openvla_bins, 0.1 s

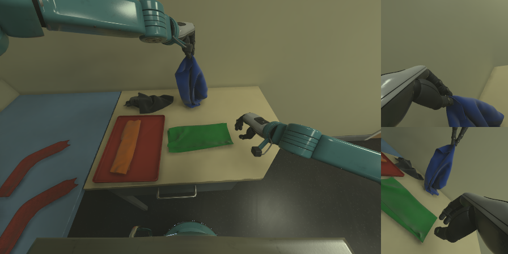R 194 20 545, -15 41 90, -20 -90 38, 18, tips 15 30 124, 21 64 125, 4 63 126. L -1 -277 519, 18 26 95, -38 91 -17, 0, tips 14 -37 126, 21 -50 126, 3 -51 126. Base. Head 0 52. Camera 1361, 0 -62 -78

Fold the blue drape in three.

128 128 128 128 128 128 49 128 128 128 128 128 128 128 128 128 129 123 118 130 128 128 0 128 128 128 128 128 128 128 128 128 128 128 128 128 128
